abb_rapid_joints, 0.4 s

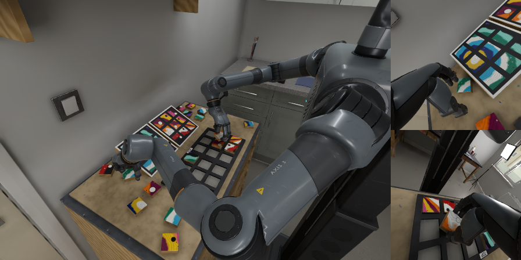R joints 44 47 -55 107 99 -88 -85, 419 -84 80, 0 0 -100, -82 58 -1, 45, tips 17 16 123, 26 78 124, 6 78 125, -14 43 56. L joints 26 62 -43 99 43 -47 35, 621 307 77, 0 0 -100, -99 15 0, 62, tips 17 -7 124, 27 -86 125, 6 -86 125, -13 -40 66. Torso joints 783. Base. Camera 186 631 645, 37 -71 -60, -88 -48 3
T_ROB_R: MoveAbsJ [43.7,46.9,-55.0,106.6,98.7,-87.6,-84.6], vmax, fine, tool0;
T_ROB_R: g_MoveTo 45.2;
T_ROB_R: Set_thumb [16.5,15.9,123.3];
T_ROB_R: Set_index [26.4,77.8,124.3];
T_ROB_R: Set_middle [5.6,77.6,124.6];
T_ROB_R: Set_ring [-13.5,42.6,56.1];
T_ROB_L: MoveAbsJ [26.1,62.3,-43.0,98.8,43.4,-47.0,35.4], vmax, fine, tool0;
T_ROB_L: g_MoveTo 62.1;
T_ROB_L: Set_thumb [17.0,-7.4,123.7];
T_ROB_L: Set_index [27.1,-86.1,124.7];
T_ROB_L: Set_middle [5.6,-85.8,124.6];
T_ROB_L: Set_ring [-13.1,-40.0,66.4];
Set_torso [782.9];
Set_base [0.0,0.0,0.0];

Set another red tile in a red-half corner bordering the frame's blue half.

T_ROB_R: MoveAbsJ [54.7,28.5,-64.1,93.2,96.7,-99.8,-101.6], vmax, fine, tool0;
T_ROB_R: g_MoveTo 30.7;
T_ROB_R: Set_thumb [17.6,28.7,121.4];
T_ROB_R: Set_index [26.4,71.5,123.6];
T_ROB_R: Set_middle [5.6,70.1,122.4];
T_ROB_R: Set_ring [-13.4,42.7,56.0];
T_ROB_L: MoveAbsJ [42.4,42.0,-46.0,68.3,28.4,-59.0,59.3], vmax, fine, tool0;
T_ROB_L: g_MoveTo 61.9;
T_ROB_L: Set_thumb [17.1,-6.8,123.7];
T_ROB_L: Set_index [27.5,-85.6,124.7];
T_ROB_L: Set_middle [5.6,-85.6,124.6];
T_ROB_L: Set_ring [-13.1,-40.0,66.5];
Set_base [0.1,0.0,0.0];
